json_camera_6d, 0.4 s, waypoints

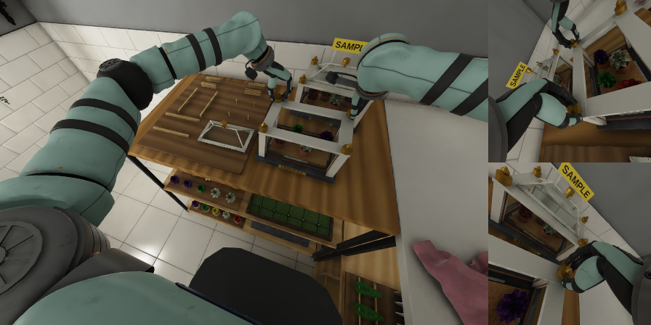R 314 -143 487, 5 56 83, 70 -61 37, 18, tips 5 27 103, 18 63 105, 4 52 104. L 109 -210 544, 5 55 84, -99 14 -3, 17, tips 13 -25 105, 20 -54 105, 5 -55 105. Base. Head 20 47. Camera 493, -6 -55 -83
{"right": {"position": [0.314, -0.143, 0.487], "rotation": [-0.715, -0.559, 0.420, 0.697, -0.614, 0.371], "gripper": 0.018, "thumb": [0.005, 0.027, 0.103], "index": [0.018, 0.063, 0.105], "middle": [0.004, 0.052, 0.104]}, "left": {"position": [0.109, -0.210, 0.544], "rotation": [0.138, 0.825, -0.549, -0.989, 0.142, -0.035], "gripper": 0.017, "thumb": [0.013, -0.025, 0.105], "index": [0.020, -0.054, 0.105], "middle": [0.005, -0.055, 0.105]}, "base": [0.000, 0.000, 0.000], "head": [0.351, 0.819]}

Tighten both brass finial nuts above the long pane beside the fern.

{"right": {"position": [0.312, -0.147, 0.488], "rotation": [-0.200, -0.810, 0.551, 0.978, -0.201, 0.058], "gripper": 0.003, "thumb": [0.013, 0.035, 0.101], "index": [0.018, 0.062, 0.105], "middle": [0.004, 0.050, 0.104]}, "left": {"position": [0.109, -0.211, 0.546], "rotation": [-0.437, 0.765, -0.472, -0.897, -0.336, 0.286], "gripper": 0.002, "thumb": [0.009, -0.033, 0.102], "index": [0.019, -0.050, 0.104], "middle": [0.005, -0.049, 0.103]}, "base": [0.000, 0.000, 0.000], "head": [0.348, 0.820]}
